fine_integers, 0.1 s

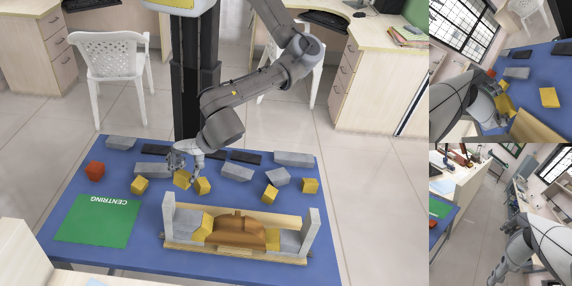R 488 -376 495, 0 0 -100, 100 0 0, 104, tips 9 -10 133, 25 112 135, 7 113 135, -11 113 131. L 602 308 137, 25 -4 -97, 18 98 0, 42, tips 14 -21 134, 25 -80 135, 7 -80 135, -11 -47 60. Base. Camera 1141 606 799, -70 -27 -66, -39 92 4
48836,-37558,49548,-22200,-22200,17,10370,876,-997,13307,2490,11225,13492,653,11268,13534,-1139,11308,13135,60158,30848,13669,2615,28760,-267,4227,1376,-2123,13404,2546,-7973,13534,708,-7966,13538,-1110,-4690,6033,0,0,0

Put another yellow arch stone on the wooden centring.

48811,-37579,49550,-22201,-22199,34,10370,877,-993,13308,2491,11222,13493,654,11266,13535,-1140,11305,13136,60773,34421,14996,-902,28523,180,2758,1476,-4428,12904,2434,-6876,13331,657,-6766,13210,-1109,-4698,6036,9,2,2
